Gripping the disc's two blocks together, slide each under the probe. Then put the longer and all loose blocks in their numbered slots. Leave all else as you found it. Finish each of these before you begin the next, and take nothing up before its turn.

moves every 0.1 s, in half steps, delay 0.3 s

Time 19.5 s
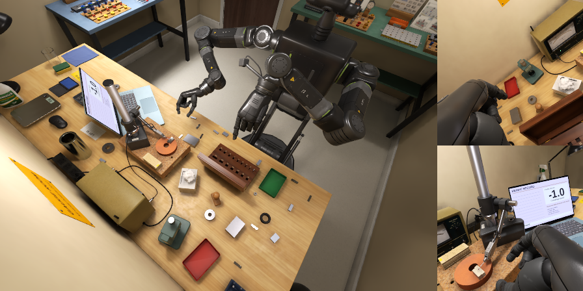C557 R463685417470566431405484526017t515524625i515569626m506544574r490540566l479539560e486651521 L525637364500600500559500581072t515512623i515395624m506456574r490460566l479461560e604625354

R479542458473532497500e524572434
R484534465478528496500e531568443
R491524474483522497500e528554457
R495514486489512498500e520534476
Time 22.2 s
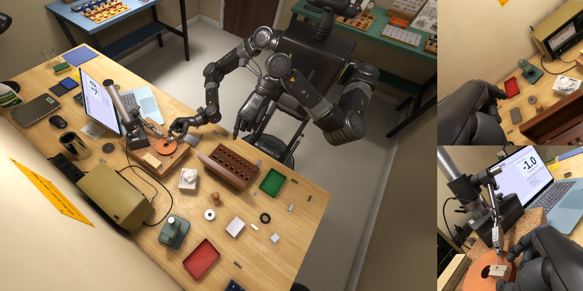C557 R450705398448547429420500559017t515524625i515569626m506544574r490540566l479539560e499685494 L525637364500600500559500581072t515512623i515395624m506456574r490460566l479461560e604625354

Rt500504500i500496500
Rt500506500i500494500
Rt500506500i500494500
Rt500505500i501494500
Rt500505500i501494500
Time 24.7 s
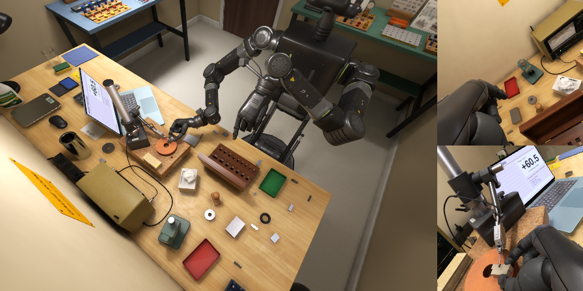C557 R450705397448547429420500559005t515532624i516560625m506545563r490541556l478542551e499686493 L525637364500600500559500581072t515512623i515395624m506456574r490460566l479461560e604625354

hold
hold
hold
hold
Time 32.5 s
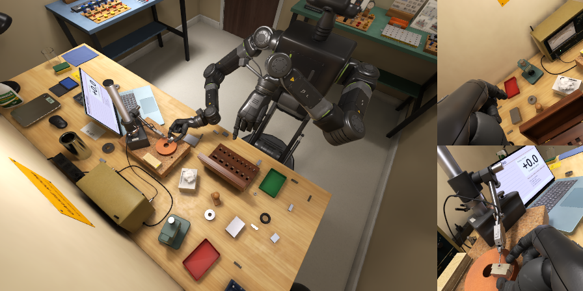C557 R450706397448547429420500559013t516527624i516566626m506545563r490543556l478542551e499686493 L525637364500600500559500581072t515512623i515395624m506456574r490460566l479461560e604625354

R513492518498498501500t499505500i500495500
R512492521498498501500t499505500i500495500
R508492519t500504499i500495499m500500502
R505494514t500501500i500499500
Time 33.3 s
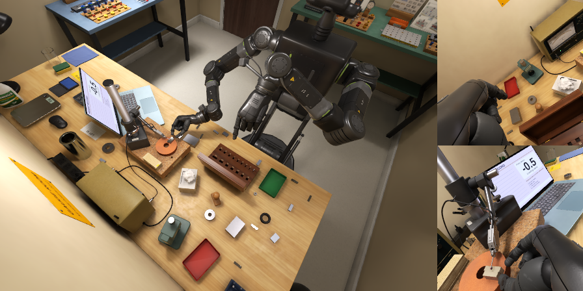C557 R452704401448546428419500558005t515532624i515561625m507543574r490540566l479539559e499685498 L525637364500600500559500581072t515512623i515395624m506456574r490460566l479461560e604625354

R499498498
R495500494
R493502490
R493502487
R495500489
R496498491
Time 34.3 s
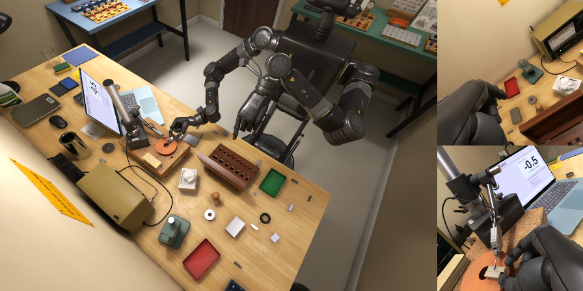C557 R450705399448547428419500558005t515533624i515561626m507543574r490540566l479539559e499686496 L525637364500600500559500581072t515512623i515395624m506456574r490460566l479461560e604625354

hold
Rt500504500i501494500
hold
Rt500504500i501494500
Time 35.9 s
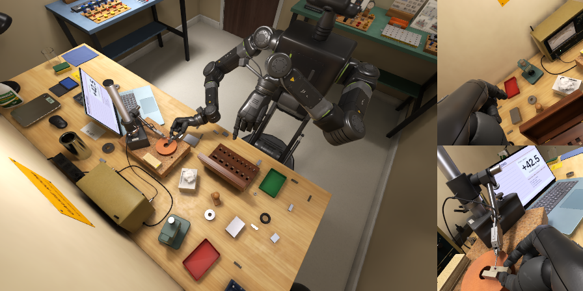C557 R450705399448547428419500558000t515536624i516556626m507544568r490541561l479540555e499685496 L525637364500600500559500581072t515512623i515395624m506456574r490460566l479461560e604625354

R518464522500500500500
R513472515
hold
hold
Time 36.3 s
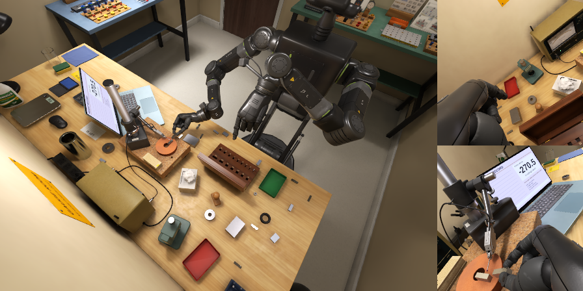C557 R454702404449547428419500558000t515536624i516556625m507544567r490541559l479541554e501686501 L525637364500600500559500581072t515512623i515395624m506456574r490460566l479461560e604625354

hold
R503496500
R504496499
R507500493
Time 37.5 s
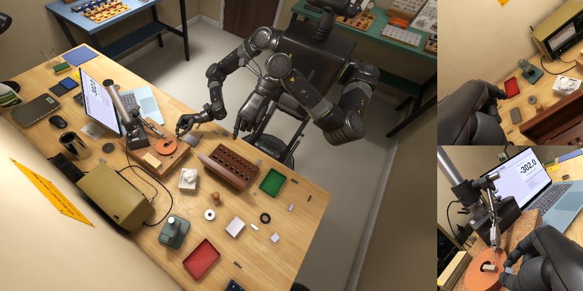C557 R458702400449547428419500558000t515536624i516556625m507544567r490541559l479541554e502689496 L525637364500600500559500581072t515512623i515395624m506456574r490460566l479461560e604625354

R510510500
R509512509
R510510510
R510508510
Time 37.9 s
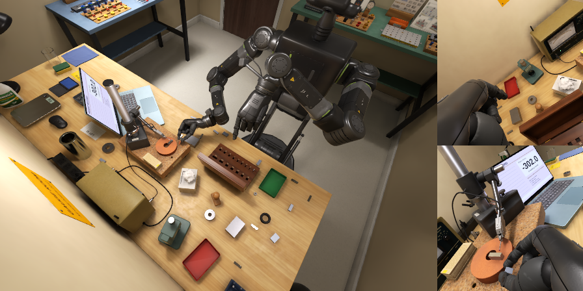C557 R460704395448547428419500558000t516536624i516556625m507544567r490541559l479541554e504690492 L525637364500600500559500581072t515512623i515395624m506456574r490460566l479461560e604625354

R510508510
R509510509
R507510507
R506510505
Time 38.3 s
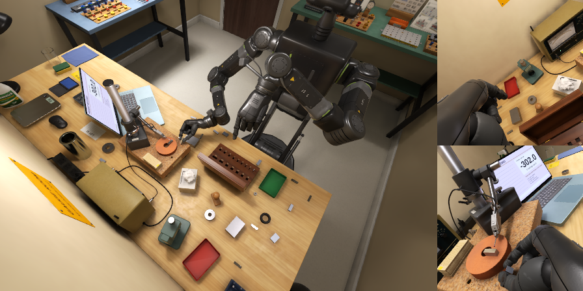C557 R462707397449547428419500558000t517536624i516556625m507544567r490541559l479541554e505691493 L525637364500600500559500581072t515512623i515395624m506456574r490460566l479461560e604625354

R506508505
Rt499505499i500496499
R504500502t499504499i500497499
Rt500501500i500499500
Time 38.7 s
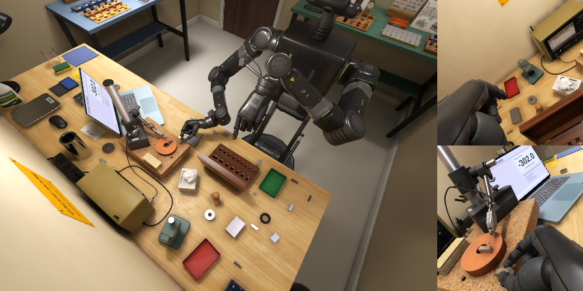C557 R463709398449547428419500558000t517536624i516556625m507544567r490541559l479541554e506692495 L525637364500600500559500581072t515512623i515395624m506456574r490460566l479461560e604625354

Rt501499500i500500499
Rt501498500i500501500
Rt501498500i500502500
Rt500498500i500503500
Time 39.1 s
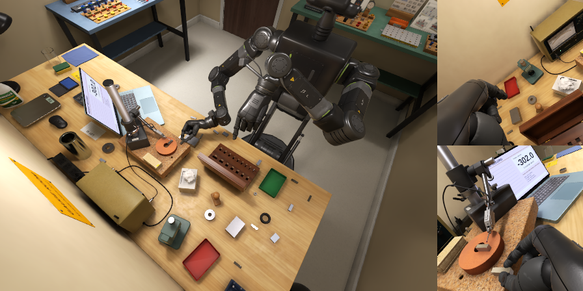C557 R463710398449547428419500558000t516536624i516557625m507544567r490541559l479541554e506692495 L525637364500600500559500581072t515512623i515395624m506456574r490460566l479461560e604625354

Rt500497500i500505500m500500501r500500501
Rt499497500i499505500m500500502r500499503l500499502
Rm500501504r500499505l500499504
Rt499499500l500499504
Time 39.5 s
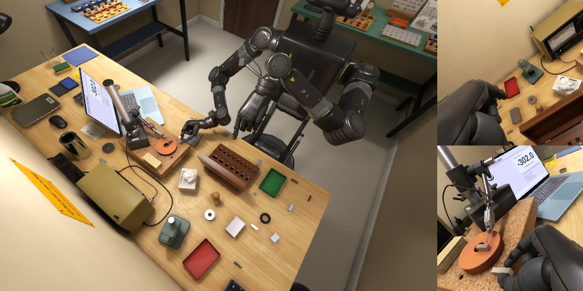C557 R463710398449547428419500558003t517533624i516558625m507544567r490541559l479541554e506692495 L525637364500600500559500581072t515512623i515395624m506456574r490460566l479461560e604625354

Rm499500502l501499503
Rm499500502r500500502
hold
Rm500500502
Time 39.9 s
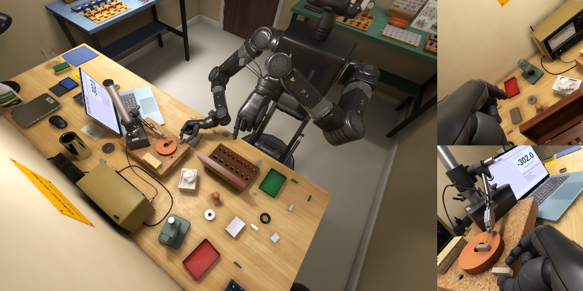C557 R463710398449547428419500558008t516530624i515563625m507544571r490540564l478539558e506692495 L525637364500600500559500581072t515512623i515395624m506456574r490460566l479461560e604625354

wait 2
R503500500m500500501
R504502502500498500500
R504502502500496500500
R504502502
hold
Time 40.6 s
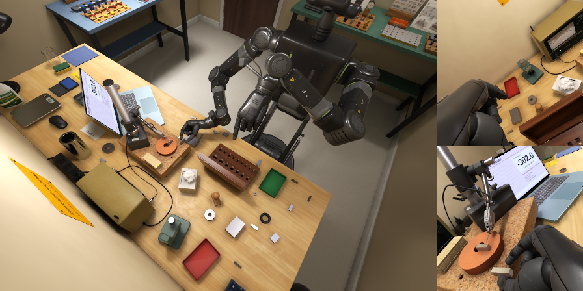C557 R463711398449547428419500558008t516530624i515564625m506544574r490540566l479539559e506692495 L525637364500600500559500581072t515512623i515395624m506456574r490460566l479461560e604625354

Rt499499500
Ri499501500
Rt499504500i500496500
hold
Rt499504500i500495500
Rt499504500i500495500
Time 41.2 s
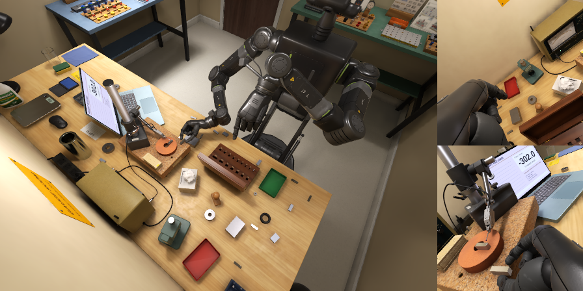C557 R463711399450546427418500557008t516530624i515563625m506544574r490540566l479539559e506692496 L525637364500600500559500581072t515512623i515395624m506456574r490460566l479461560e604625354

Rt499504500i501495500
Rt499504500i501494500
Ri500497500
R503500500t499504498i501495498
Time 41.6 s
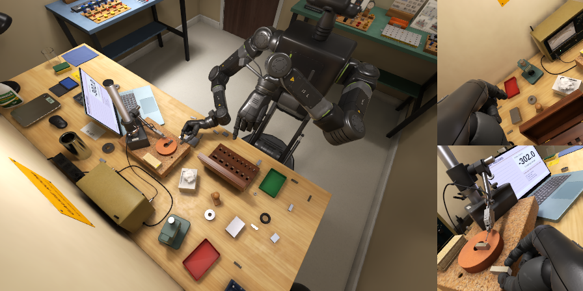C557 R463711399450546427418500557002t516534624i516559626m506544574r490540566l479539559e506692496 L525637364500600500559500581072t515512623i515395624m506456574r490460566l479461560e604625354

Rt499508497i501491496m500500497r500500498l500501498
Rt500512496i502488495r500500497l500500497
R503496500m500500497r500500497l501500497
R504488502t499511496m500500497r500500497l501500498
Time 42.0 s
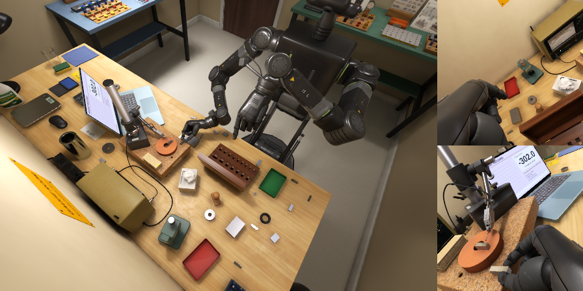C557 R464711399450547427418500557000t517536625i516557626m506544574r490540566l479539559e506692497 L525637364500600500559500581072t515512623i515395624m506456574r490460566l479461560e604625354

R506476505t499509497i501491497m500500497r500500497l501501498
R509460513t499506498i500495498m500500497r500500497l500500498e485488511
R512454516t500505499i500496499m500500497l500500498
R512456513t501505499r500501498l500501499
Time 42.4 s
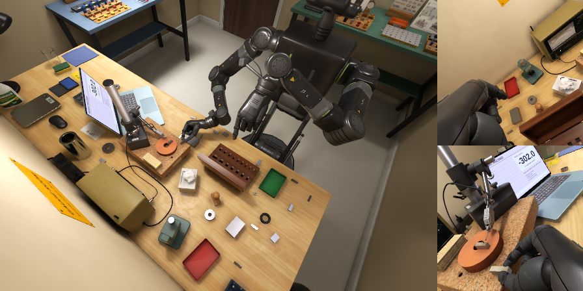C557 R464711399450547427418500557000t516537624i517556625m506544570r490540562l479539556e506692497 L525637364500600500559500581072t515512623i515395624m506456574r490460566l479461560e604625354

R509468509
Ri501494498
hold
hold
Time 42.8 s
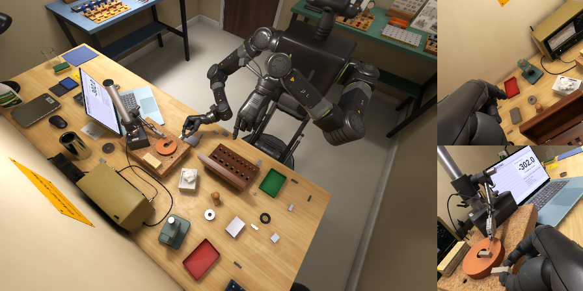C557 R465704401450547427418500557000t515536624i516557626m506544567r490540560l479540554e504690498 L525637364500600500559500581072t515512623i515395624m506456574r490460566l479461560e604625354

R510494500503496500500 L510508490500496500500t500497501i500507502e514496492
R520492500507490500500 L518520477500488503500t500492501i500513501e528488484
R536486501516482501500 L534540455498478504500t500489501i500515498e550486474
R548484498521476502500 L546556437497470507500t500488500i500511494e564488469
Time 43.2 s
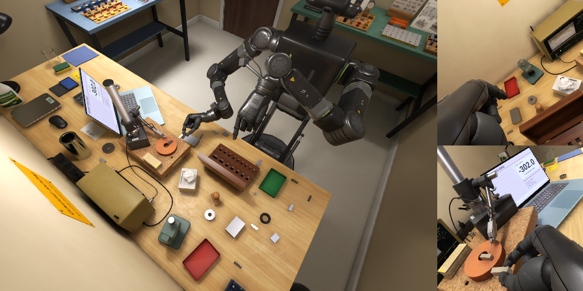C557 R466702402450547427418500557000t516536625i516556626m506544566r490541559l479541553e504690499 L525637364500600500559500581072t515512623i515395624m506456574r490460566l479461560e604625354

R555484490527472503500 L552568425499466506500t500490497i500510486e567506469
R558488481528470502500 L554570421497464507500t500490491i501511485e560526474
R557494473528470502500 L552574422497462507500t500488483i501510489e554540478
R557496469528470502500 L554574421497462507500t501490486i501503496
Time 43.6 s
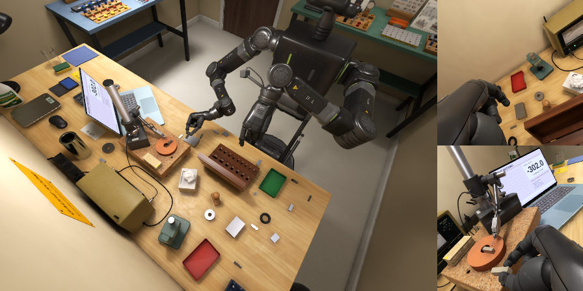C557 R471700402457553427412495548000t516536625i516556626m506544566r490541559l479541553e502688500 L530645356498600499549502587051t515500624i515413622m506456574r490460566l479461560e613623350

R557498466528470502500 L554572424499462506500t501490491i501504499
R557498466528470502500 L554570424499464506500t499500502r500500499l500500499
R557500463528470502500e493494456 L554572424497464507500t500498499i500502500r500500499
R556502462528470502500e492492451 L555572423497462507500
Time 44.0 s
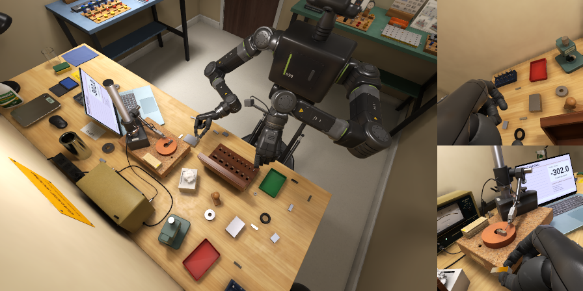C557 R483700397471567431405487528000t516536625i516556626m506544566r490541559l479541553e500686497 L540659341494600497525505597030t516485609i516425607m506456574r490460566l479461560e624629345

R553504461528470502500e495492449 L554572424497462507500t500495497i500503500m500500498r500500499l500499499
R551504461527470500500t502506498r500501501e500494448 L552572422496462505500t500499499i500500501m500501500r500500501l500500501
R552504460527470500500i501496498m500500501e502492444 L552572422496462505500i500501500r500500501l500500501
R552506460528470502500e504492440 L552572422497462507500t501500500i500499500m500500501
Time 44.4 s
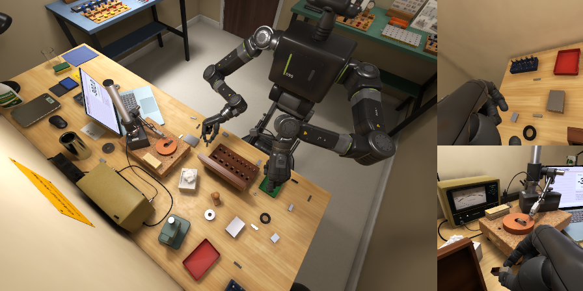C557 R494701390483579441402483505000t516536625i516556626m506544566r490541559l479541553e499685489 L550674325491599494500506600024t516481607i517427607m506456574r490460565l479461559e632637343

R552506460528470502500e504490438 L552572422497462507500t500499500
R554508458528470502500 L554574424497464507500
R551508458528470502500 L552570425496464505500
R551510458528470502500t500504499i500494499 L550568426496464505500
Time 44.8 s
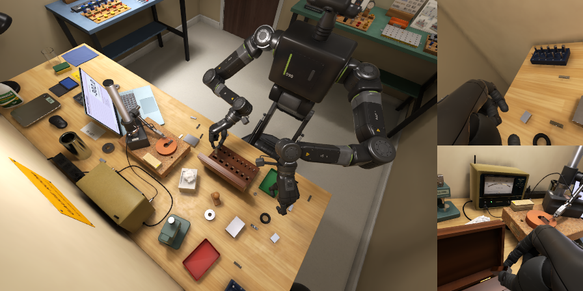C557 R504702382493589455403483482000t517537624i516557625m506544567r490542560l479541553e499684478 L559688310489599490475507596022t517479606i517429607m506457574r490460566l478461560e637644344

R551510458528470502500 L549570428496464505500
R551512458527470500500 L547566432497466507500
R550514456527470500500e520480436 L537550446496472505500
R550516456528470502500t500505498i501495498m500500499r499500499e522478435 L523532464498480504500
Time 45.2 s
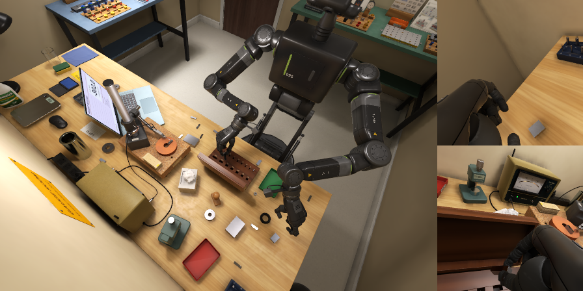C557 R514705374500596472409488460000t517537624i516557625m506544567r490542560l479541553e501682466 L569702294488598486451507587021t516478606i517428608m506456574r490460566l478461560e639651345

R548516460527472503500t500507498i501494498e526478437 L511514485
R546520464526472501500t500508498i501493498m500500498e529482442 L503504498498498501500
R539520469523474501500t500509497i501492497m500500498r500501498l500500499
R532520472520478500500t501510497i502490497m500500498l500501498
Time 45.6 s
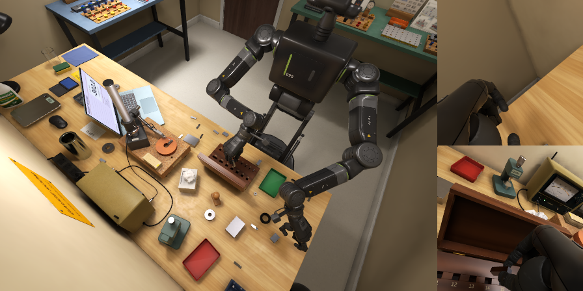C557 R523708367503599489418496443000t517536624i516556626m506544567r490542560l479541553e505679453 L576713283488598483436506577021t516478606i517428608m506456574r490460566l478461560e635655347

R525520477517482500500t501511496i502489496m500500498r500501498
R522520482516484501500t501509497i502491497r500501498
R518518487513486501500t501506498i501494498
R515514489510488500500t500504499i500495498m500500501r500500501l500499501
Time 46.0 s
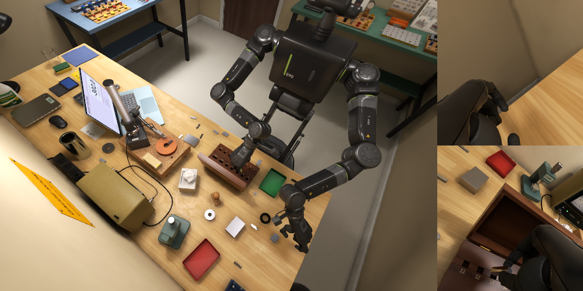C557 R532713360502600509431508428000t516537624i516556626m506544565r490542558l478541552e510676442 L577714282488598482434506575021t516478606i517428608m506456574r490460566l478461560e635656347

R508506494m500500502r500499502
Rl501499502
R500498503i501495499m500500502r500499501
hold
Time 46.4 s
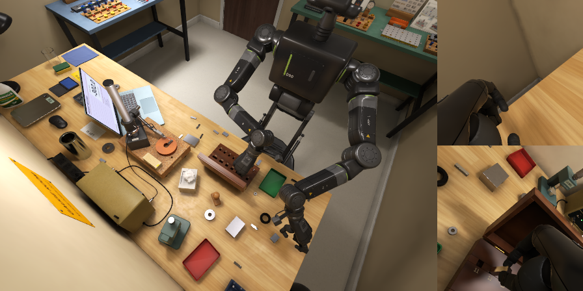C557 R536717357500598519438515423000t517536624i516556626m506545564r490543557l478541552e514674437 L577714282488598482434506575021t516478606i517428608m506456574r490460566l478461560e635656347

hold
hold
hold
R496498505 L501494504
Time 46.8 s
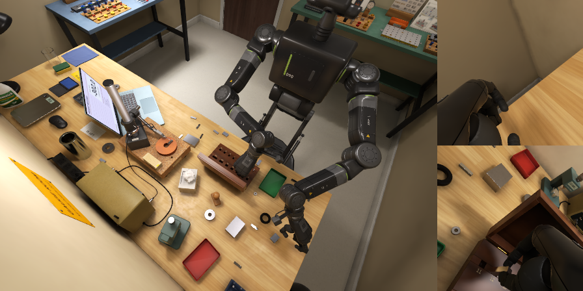C557 R536717356500598519439515422000t516536624i516556626m506544566r490542559l479540553e515674437 L577714282488598482434506575021t516478606i517428608m506456574r490460566l478461560e635656347

hold
hold
hold
R498500501500496503500
R497502502502494506500
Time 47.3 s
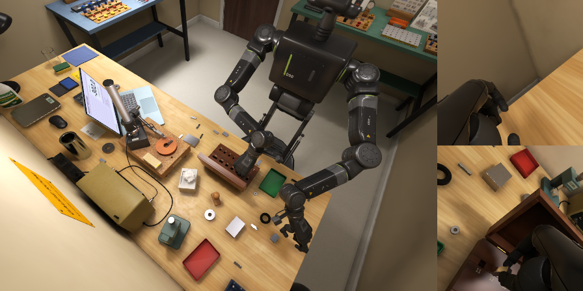C557 R536717357500598519439515422000t516536624i516556626m506544567r490542559l479540553e514674437 L577714282488598482434506575021t516478606i517428608m506456574r490460566l478461560e636656347

R497504502501492509500
R498502504501492509500
hold
hold
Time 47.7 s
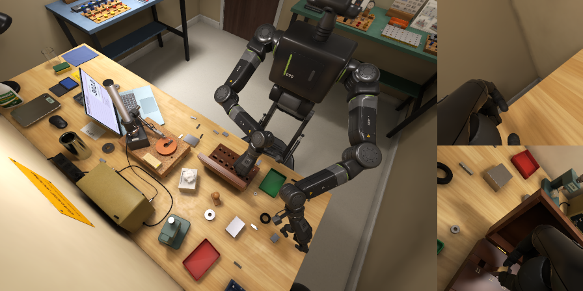C557 R536718357499598519440515422000t516536624i516556626m506544567r490542559l479540553e514674437 L577714282488598482434506575021t516478606i517428608m506456574r490460566l478461560e636656347

R497500502
R497502502
R494502502
R494502502
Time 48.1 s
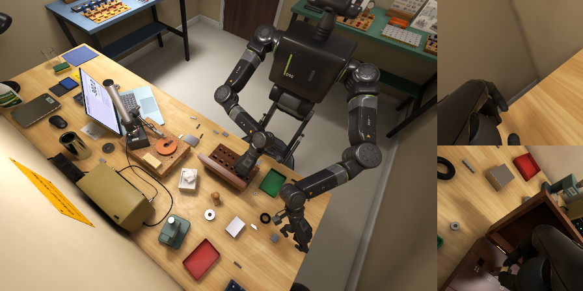C557 R535718357494598520442513419000t516536624i516556626m506544567r490542559l479540553e514674437 L577714282488598482434506575021t516478606i517428608m506456574r490460566l478461560e636656347

R494502502
R497502502
R500500503501498509500
R506500501504496519500 L500496503
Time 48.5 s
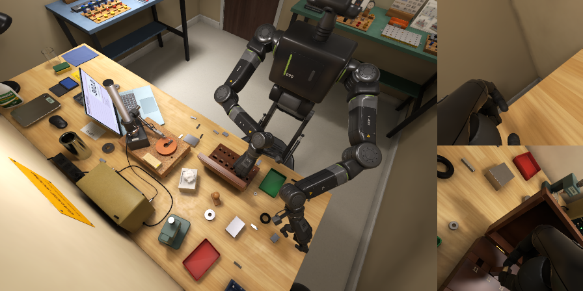C557 R534719357494598520442513419000t516536624i516556626m506544567r490542559l479540553e514674437 L577714282488598482434506575021t516478606i517428608m506456574r490460566l478461560e636656347

R512498499506496528500
R513500501506496533500t501505498r500500501
R511502502503496532500
R511502502501496529500
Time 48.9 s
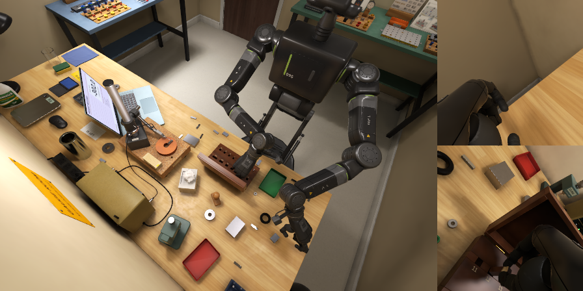C557 R534720357488597521443511419000t516536624i516556626m506544567r490542559l479540553e515674436 L577714282488598482434506575021t516478606i517428608m506456574r490460566l478461560e636656347

R510504503500498524500
R508504504500500520500
R505502504499500513500e512494489
hold
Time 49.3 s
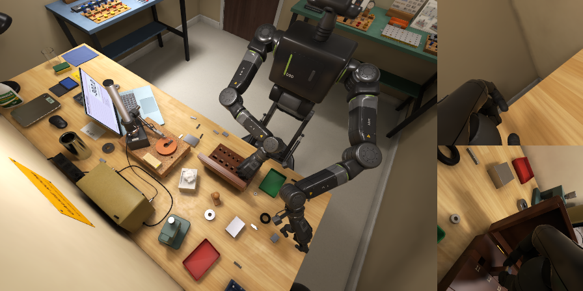C557 R535720357470592524443503418000t517536624i516556626m506544567r490542559l479540554e520673432 L577714282488598482434506575021t516478606i517428608m506456574r490460566l478461560e636656347

hold
hold
R502502503498500501500 L490502510
R504506505497502502500 L478510518
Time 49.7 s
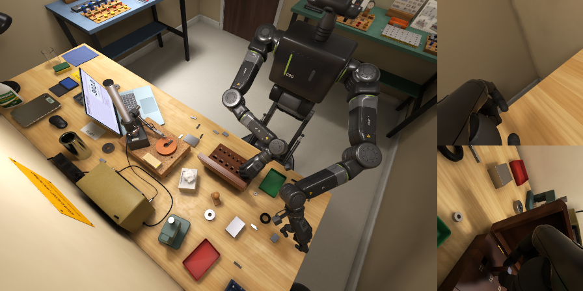C557 R536721357459588524444496417000t517536624i516556626m506544567r490542560l479540554e523672430 L577714282488598482434506575021t516478606i517428608m506456574r490460566l478461560e635655347

R504512505 L462526530
R501512504t500504499i500496498 L457540533
R500508503t500501500i500499500 L466542527
R501502502t500499500i500501500 L482536516
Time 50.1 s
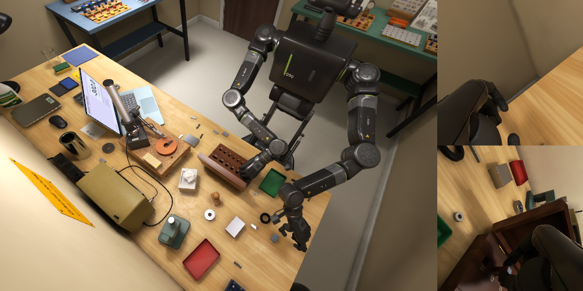C557 R536721357458588523444495417000t517536624i516556626m506544567r490542560l479540554e523673430 L576714283488598482435506575021t516478606i517428608m506456574r490460566l478461560e634656347

Rt500499500i500501500 L495518506
R501498502t500498500i500502500 L500506503
R500498503t500498500i500503500
Rt500497500i500503500
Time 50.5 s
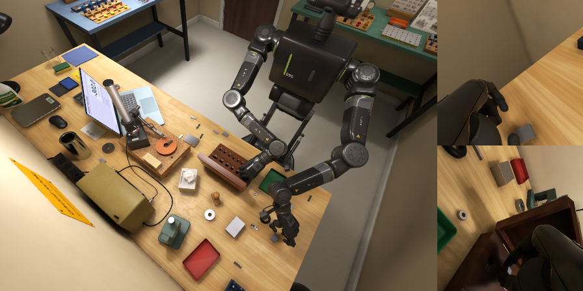C557 R536724357458588523443494418000t517535624i516557626m506545567r490542560l479540554e524673430 L569722288488598482434506575021t516478606i517428608m506456574r490460566l478461560e628660351

R500496503t499498500i499504500m500499503r500500502l500500502
Rt499500500m500498504r500499505l500500503
R500494503t499500500m500499504l500500503
R500492503i500500499m500499503r500499503
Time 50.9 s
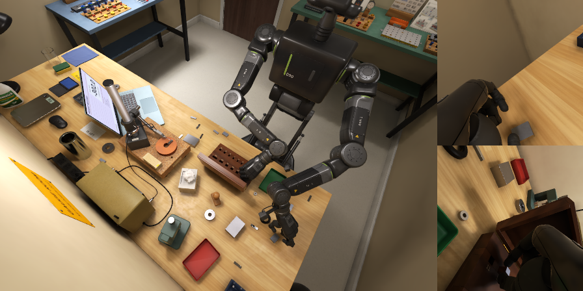C557 R537724357458588523443494418004t516533624i516560626m506545567r490542560l479540554e524674430 L569724288488598482434506575021t516478606i517428608m506456574r490460566l478461560e627661351

R500484503m500500502r500500502l500500502
R500472503499498498500m500500502
R499464506500492497500m500501502r500500501
R497460510501484494500l500499501
